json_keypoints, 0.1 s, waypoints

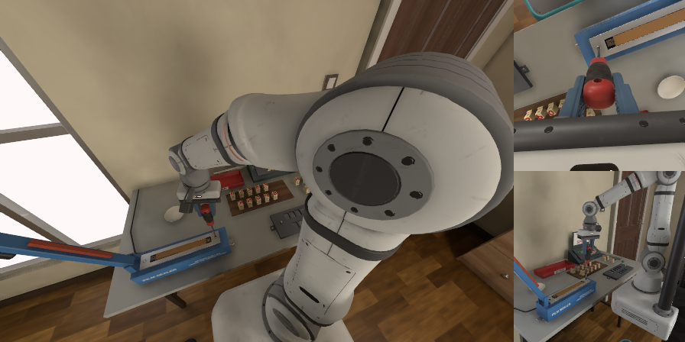R 356 169 257, 1 1 -100, 26 97 1, 31. Base. Camera 2 122 724, 70 -24 -67, -33 -94 0
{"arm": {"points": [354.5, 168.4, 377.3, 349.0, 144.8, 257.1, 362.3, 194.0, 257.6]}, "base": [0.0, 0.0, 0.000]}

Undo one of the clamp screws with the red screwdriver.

{"arm": {"points": [353.6, 168.5, 375.3, 356.1, 159.9, 255.2, 352.7, 179.6, 255.4]}, "base": [0.6, 0.0, 0.000]}
